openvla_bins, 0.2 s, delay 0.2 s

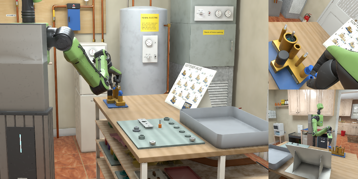R -128 -21 2511, -1 99 14, 80 -8 59, 4, tips 15 33 125, 16 59 126, 7 45 66, -10 41 59. Base. Camera 1401, 0 -98 -18

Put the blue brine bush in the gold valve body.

129 128 127 128 128 128 0 128 128 128 128 128 128 128 128 128 128 128 128 128 128 129
